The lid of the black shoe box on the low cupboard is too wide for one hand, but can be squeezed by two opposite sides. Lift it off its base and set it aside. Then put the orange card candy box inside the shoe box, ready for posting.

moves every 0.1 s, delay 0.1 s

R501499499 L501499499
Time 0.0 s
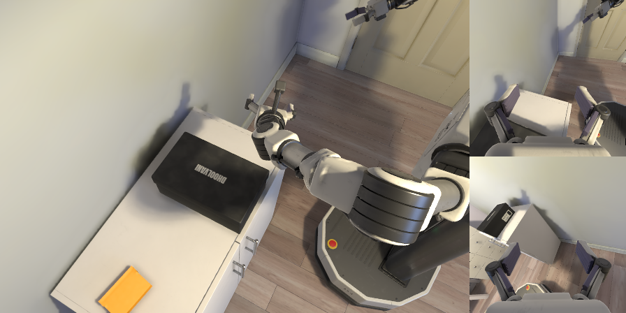C560 R611714528411541481501544590096e704633510 L525681399509546588597516482096e558614295

R501496499 L501496499
R501489499e497491500 L501489499e499490503
R501480499e497482500 L501481498e499482503
R501474499e496475500 L501474498e499475503
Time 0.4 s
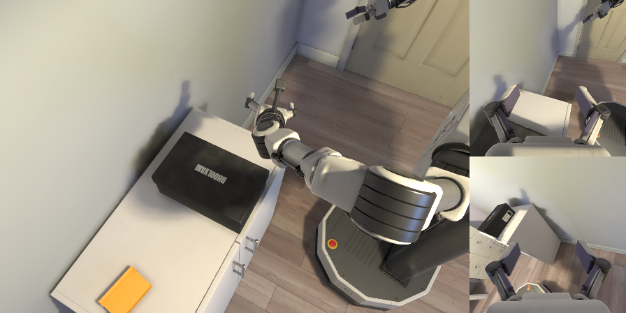C560 R611710528411540481501544590096e705630510 L525678399509546588597516482096e558611295

R501475499e496476500 L501475498e499475503
R501479499e494479501 L501479499e498477504
R501488499e494487501 L501488499e497486504
hold
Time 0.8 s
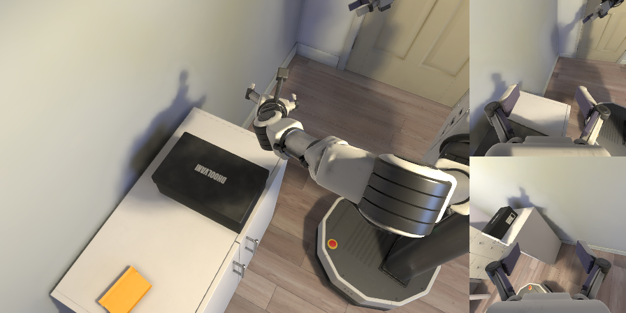C560 R611702528411541481501544590096e704622510 L525670399509546588597516482096e558603295

hold
hold
hold
hold
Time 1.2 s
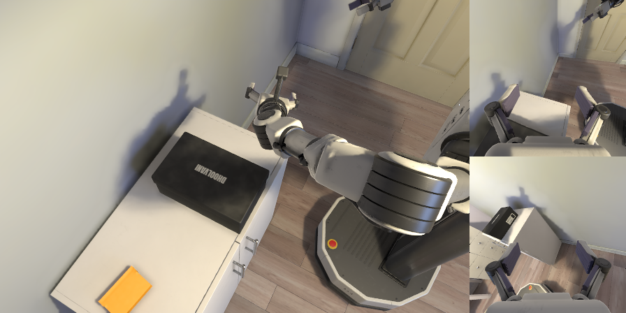C560 R611703528411541481501544590096e704622510 L525670399509546588597516482096e558603295

R497501495501498501460 L497502496500499500460
R491503490503496502460 L492507494500499500460
R482508480505492504460 L484515488501498499460
R474512470507488506460 L476522483501497498460
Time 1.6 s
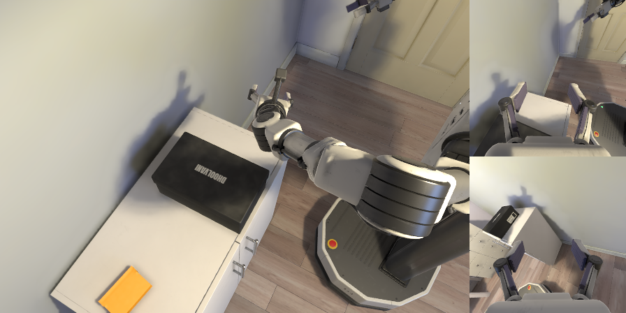C560 R608704524411539478495541591060e698621510 L523673397508546589597516483055e556606294

R467517462509485508500 L469528477501495498460
R463518457511483509500 L465532474501494498460
R462520455511483510500 L464533471501494498500
R462520455511483510500 L465533470500494497500
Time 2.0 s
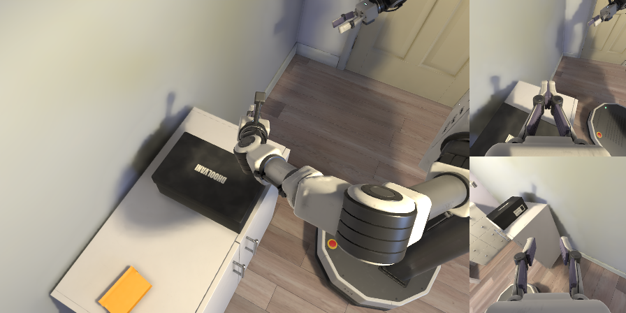C560 R594711510413534464473527592045e674624507 L510685388504544590599513490000e550619287

R463521454510483510500 L466533468500494497500
R463521455511484510500 L467532467499493498500
R464521454511484511500 L468532465499493498500
R464521455511485511500 L469531464499493498500
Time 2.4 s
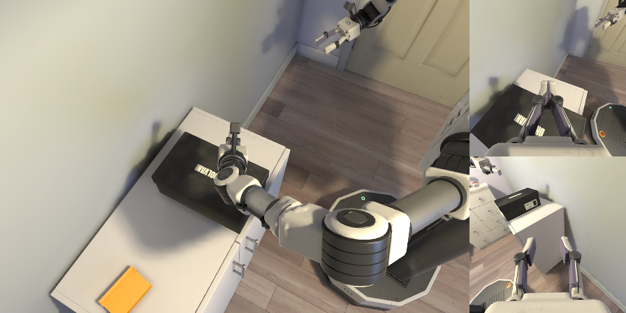C560 R579719493418529451451509587045e650632499 L496697376498544590600509498000e547630283

R464521454510485511500 L470531463499493498500
R464521454510485511500 L471530463499493498500
R465521454510485511500 L472530462499492498500
R466521454511485511500 L473529461498492498500
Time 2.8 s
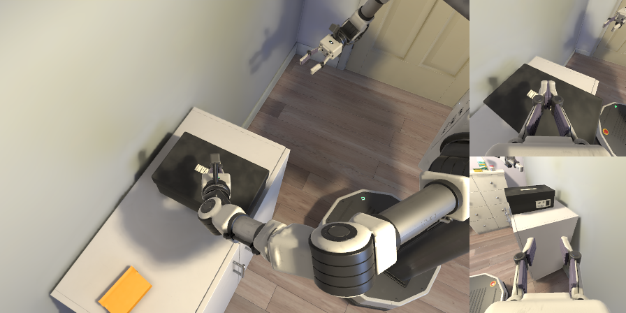C560 R565727475425526439435490575045e632642487 L484710362492544589600505507000e544638282

R467521454511486511500 L475529460498492498500
R467521454511486511500 L476529459498492498500
R467520453510487511500 L477530459498491498500
R468520453510487511500 L478531460497491498500
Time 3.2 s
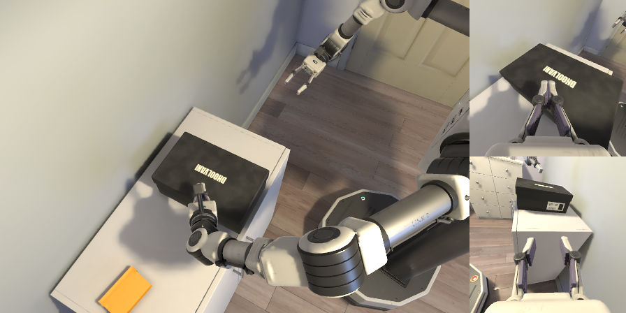C560 R551736458435525429425471559045e620654474 L474722346484546587599503517000e542645283

R471518457510488511500 L482530465497492498500
R475516462509489510500 L485527471498492498500
R482511472507492507500 L490519480498494499500
R488507482504495505500 L494512487499496499500
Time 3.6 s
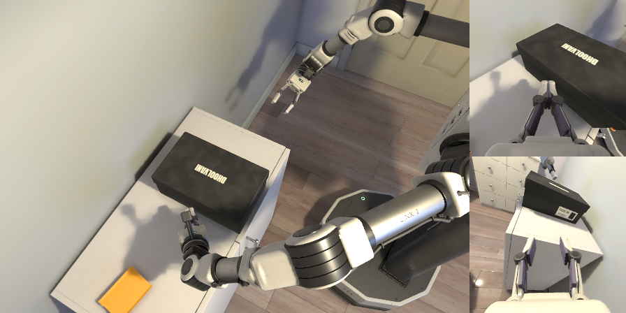C560 R541742443443526422421456543045e615664465 L467733334477549584597500526000e538652288

R495502492 L499505494499498500500
R499501498501500501500
hold
hold
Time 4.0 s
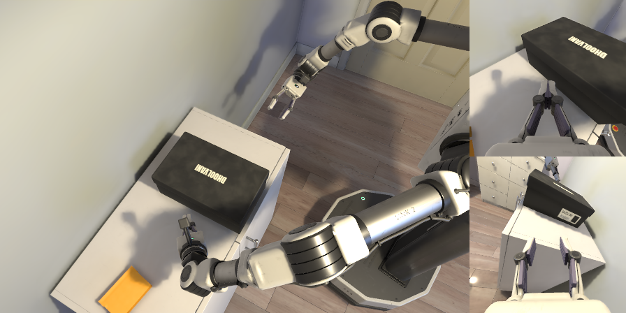C560 R539743441443527422422453541045e614666463 L467735333476550583596500528000e538653288

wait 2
R502498500
R503498500 L503496501
R503498500
R503498501
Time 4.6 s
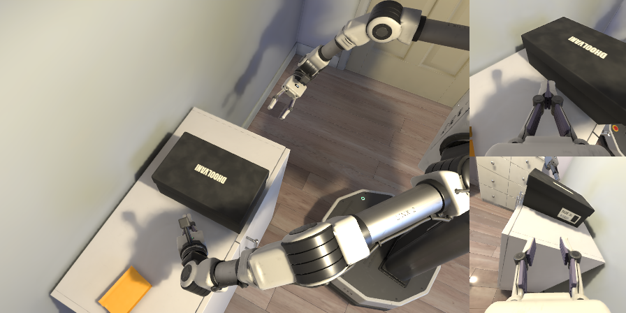C560 R539743441443527422422453541045e614665463 L467734333476550583596501528000e538653288

L503498500
hold
hold
R501499499 L507503509500499500500
L512508518
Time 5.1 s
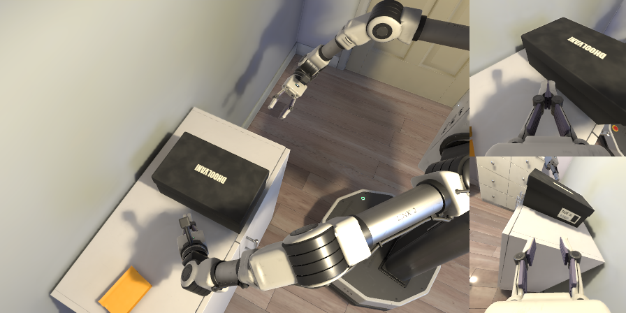C560 R540743441443527422422453541045e614665463 L467734333476550583596500528000e538652288

R501500498 L517511528
R501500498 L518509531500499500500
R501500498 L519505534500498500500
R501500498 L519500535500498500500
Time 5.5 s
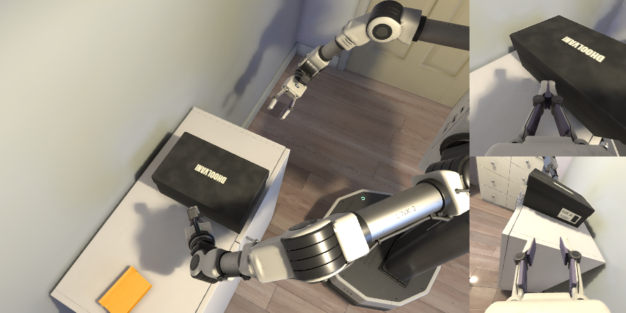C560 R539743440443527422422453541045e614666463 L472739343475550583596500529000e537650290

R501500497 L520498538500498500500
R500500497 L520498539500498500500
R500500497 L520498540500497500500
R500500497 L520498540500497500500
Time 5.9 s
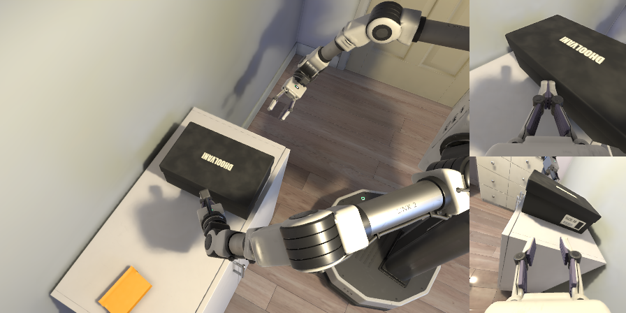C560 R539744439443527422422453541045e614666462 L479739358472550582595500532000e536646295

R501500497 L521498540500497500500
R501500497 L520498539500498500500
R501500497 L520499539500498500500
R500500498 L520499539500497500500
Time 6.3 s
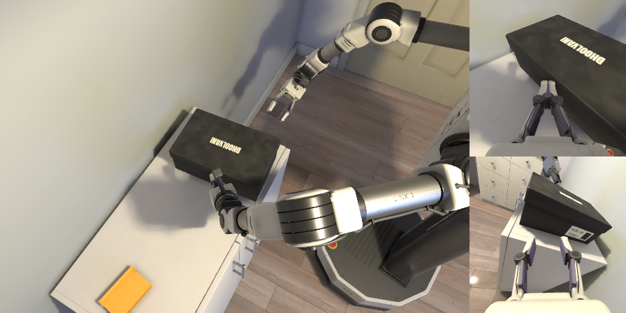C560 R539744438443527422422453541045e613666461 L486739373469550581593500536000e533642307

R500500498 L518499533
R501500499 L514498526
L508498514501499500500
hold
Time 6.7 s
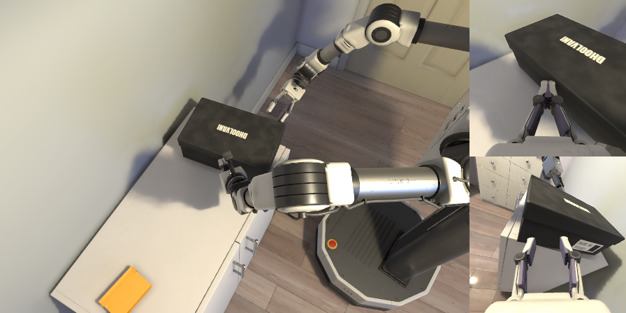C560 R538745438443527422422453541045e613667461 L492739384467550580592500538000e532639317

hold
hold
R501499495 L516499491
R500500491 L532499483
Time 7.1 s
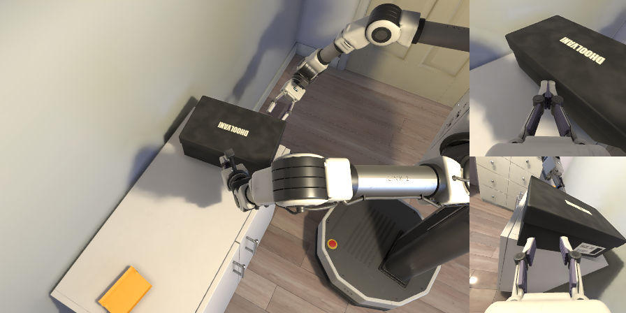C560 R538745437443527422422453541045e613667461 L492739385466550580592500539000e532639316

R499500487500499500500 L543499478500499500500
R499500486 L545498479
R498500487 L546499483
R498501488 L544499488
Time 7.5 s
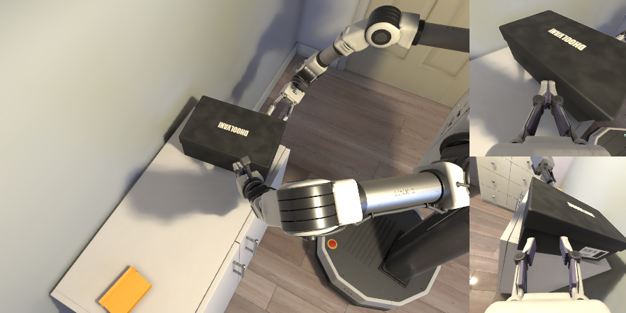C560 R537745433444527422421454540045e612667458 L507739377465550579592500540000e536641298

R497500488 L532499497
R497500488500500501500 L518498505
R498498491502500505500 L507497507
R499497494503499507505 L504496505
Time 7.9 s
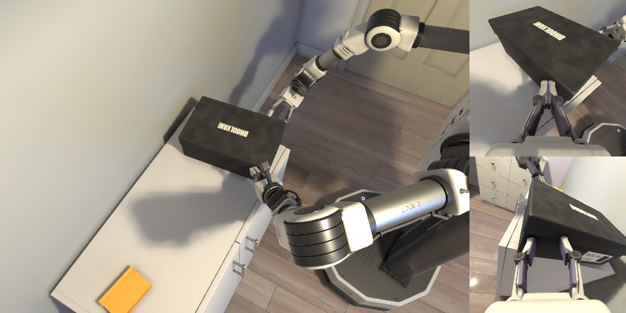C560 R536745430443527422422453541045e611667456 L517739375465550579592500540000e537643294

R502497499502496501500 L502497501
R505498506500493491500 L500499498
R506496508497493483500 L499500497
R505492507495494480500 L500500498
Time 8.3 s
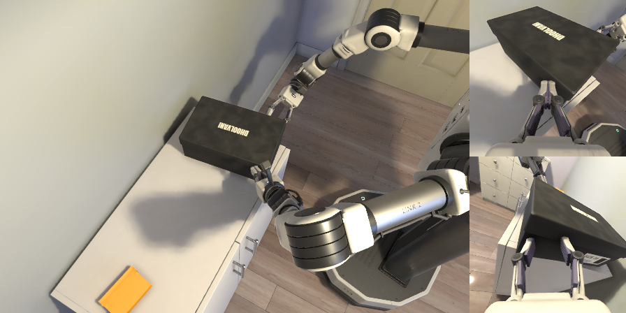C560 R536745431449529419418455536050e612668458 L517738375466550580592500540000e538643292

R503488503494497480500
R502487500493499480500
R501489495492501480500
R501491492492501481500 L502498501
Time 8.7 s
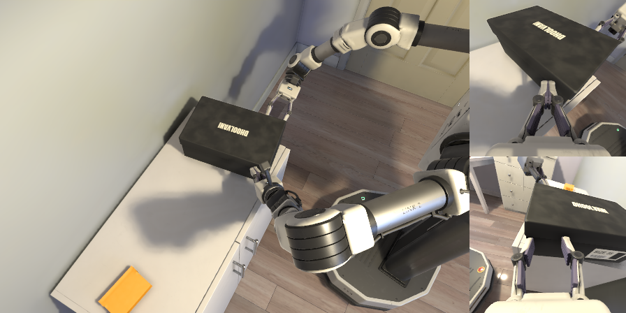C560 R537741432460534415408481535050e612667458 L517739375466550580592500539000e538644292

R500495490494501487500 L503498504
R499496491 L504497506
R499492492 L504492505
R499485492500500500497 L504485504
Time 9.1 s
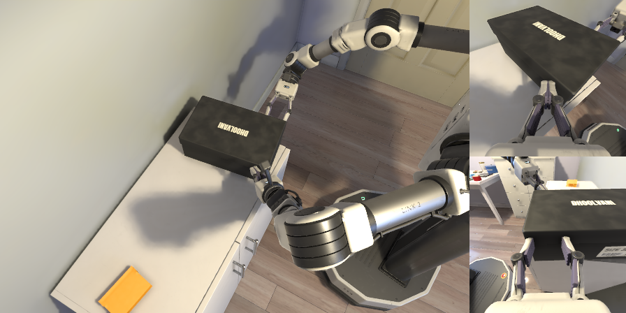C560 R537739430464534413407498537051e612667457 L517738375465550579592500540000e538643292

R500476492 L503476503
R500471492500500501496 L504470503
R500473492500500501490 L504471503
R500479493 L504476503
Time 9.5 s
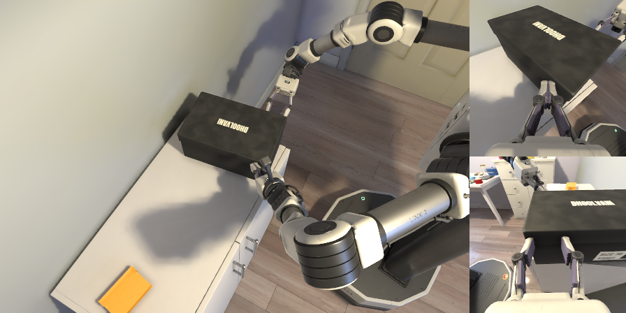C560 R537731430464534413407498537046e611658456 L516730375465550579591500541000e544643280

R499487493500500500508 L505485504
hold
L506496503
hold
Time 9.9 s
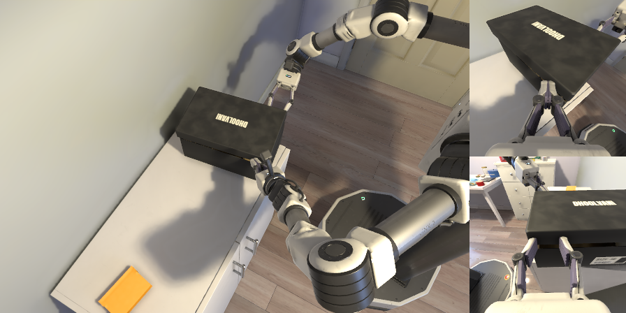C560 R537726430465534413407498537049e611655455 L516726376465550579591500540000e546644277

R499499493500500501496
hold
hold
hold
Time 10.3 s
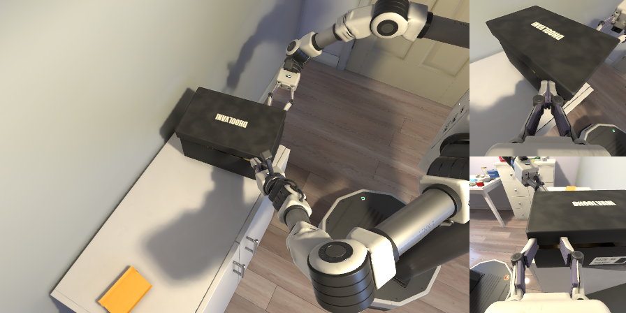C560 R536726430464534413407498537048e611655455 L516726376465550579591500541000e546644277

R504500499 L509497508
R510500505 L514497514
R519500518500501501490 L523497527
R526500528500501501490 L530497538500502500500
